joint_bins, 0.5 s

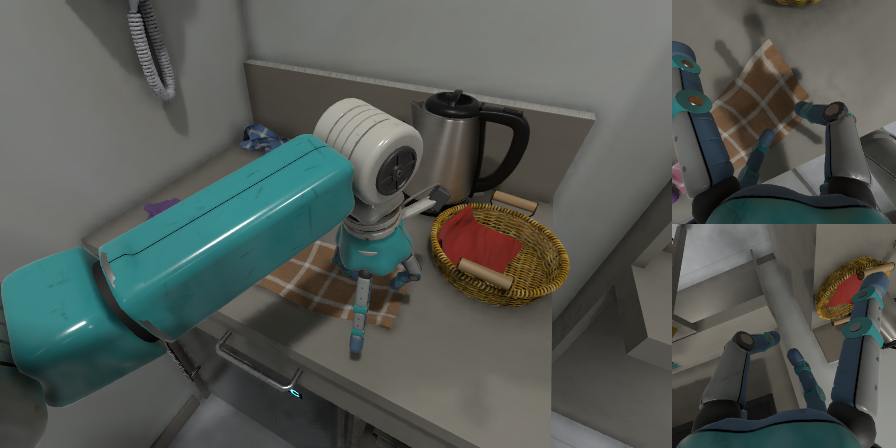R joints 71 77 -118 144 6 -67 100, 334 -315 318, 58 -1 -81, 79 24 56, 16, tips 0 -15 123, 91 0 113, 0 14 123, -96 0 108. L joints 25 -5 -31 80 6 -89 123, 436 25 194, 20 -10 -98, -12 -99 7, 36, tips 0 24 123, 96 0 108, 0 -25 123, -95 0 110. Torso joints 559. Base. Head 13 41. Camera 158 18 531, 73 16 -66, 22 -98 0

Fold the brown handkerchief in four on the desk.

128 128 128 128 128 128 128 33 128 128 128 128 128 128 128 128 128 128 128 128 169 123 123 58 155 137 126 73 128 128 128 128 128 128 128 128 128 128 128 128 128 128 128 128 128 128
